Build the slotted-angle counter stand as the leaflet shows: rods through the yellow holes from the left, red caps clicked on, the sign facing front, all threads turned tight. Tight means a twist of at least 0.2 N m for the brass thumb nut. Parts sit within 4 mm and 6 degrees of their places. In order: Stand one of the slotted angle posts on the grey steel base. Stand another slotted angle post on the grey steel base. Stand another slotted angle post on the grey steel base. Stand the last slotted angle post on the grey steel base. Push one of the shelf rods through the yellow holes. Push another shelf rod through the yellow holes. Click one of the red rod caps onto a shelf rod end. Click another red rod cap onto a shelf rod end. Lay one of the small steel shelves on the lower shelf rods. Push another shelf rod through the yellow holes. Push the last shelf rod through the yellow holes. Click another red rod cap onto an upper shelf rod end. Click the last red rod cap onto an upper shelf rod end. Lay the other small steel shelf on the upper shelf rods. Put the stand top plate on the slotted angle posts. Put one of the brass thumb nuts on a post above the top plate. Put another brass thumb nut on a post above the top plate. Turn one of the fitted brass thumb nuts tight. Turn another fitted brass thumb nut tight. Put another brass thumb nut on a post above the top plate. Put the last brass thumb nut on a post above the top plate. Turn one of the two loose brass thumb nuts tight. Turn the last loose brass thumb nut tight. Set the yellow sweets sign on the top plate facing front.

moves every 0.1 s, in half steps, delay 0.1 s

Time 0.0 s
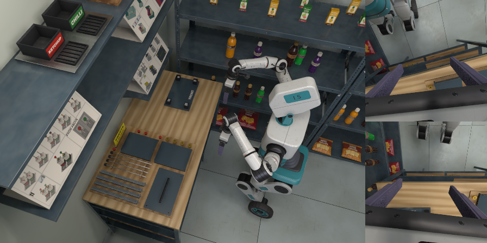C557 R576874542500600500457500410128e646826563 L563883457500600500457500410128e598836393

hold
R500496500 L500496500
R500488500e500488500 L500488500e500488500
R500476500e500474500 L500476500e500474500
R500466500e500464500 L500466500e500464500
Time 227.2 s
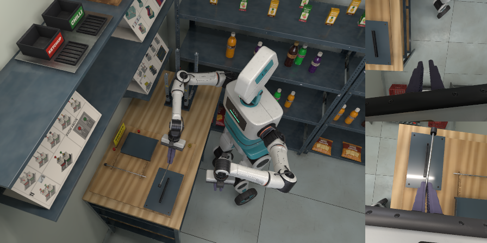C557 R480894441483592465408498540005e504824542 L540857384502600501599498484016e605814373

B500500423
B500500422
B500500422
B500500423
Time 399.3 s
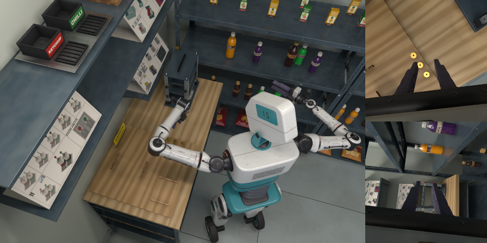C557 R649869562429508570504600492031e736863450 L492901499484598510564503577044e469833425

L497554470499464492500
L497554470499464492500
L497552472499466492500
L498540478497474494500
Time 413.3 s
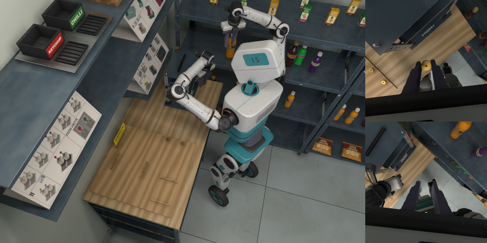C557 R566806580497599510595499533031e631776583 L530871557493599508572500570026e495809486

B500500572
B500500568
B500500563
B500500558
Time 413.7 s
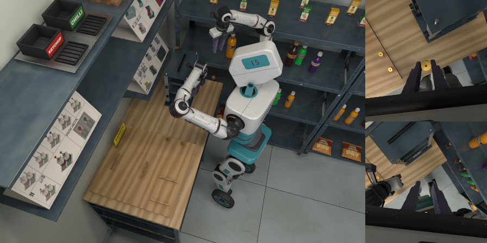C557 R550806568495599509585499552031e613776586 L520871538491599506555500584026e501809462

B500500552
L500500502 B500500545
B500500539
R502500502 B500500532
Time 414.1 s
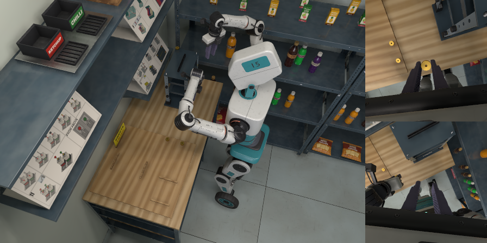C557 R540806558494599508576499565031e600776585 L515871524490599504541500591026e508809446

B500500525
B500500517
R500500502500502500500 L500500502 B500500509
hold
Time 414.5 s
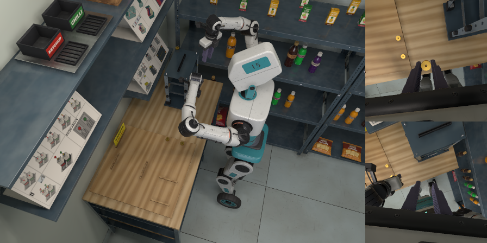C557 R537806554493599508571500570031e596776585 L514871518490599504535500594026e511809441

hold
hold
hold
R481520532500500500508
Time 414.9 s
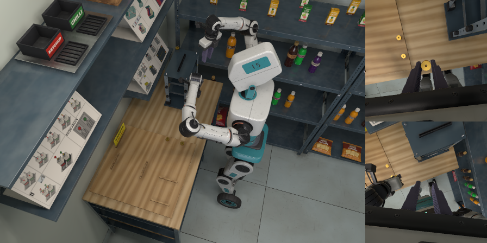C557 R537806554493599508572500570031e596776585 L514871518490599503534500594026e511809441

R463540566
R454546581
R456546579 L499496508500502500500
R458544575 L498480534500512500500
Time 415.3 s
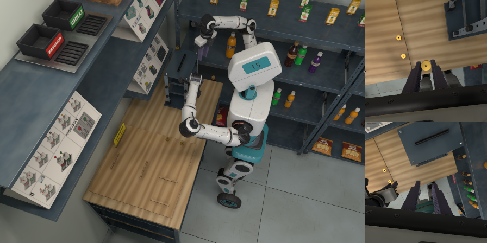C557 R529814568494600507572500570039e593781595 L514871518490599504535500594026e511809442

R458544575 L497462567500522500500
R456546577 L495456585500526500500
R456546579500502502500e485522526 L493454587500526502500
R456544577 L495454583500526502500
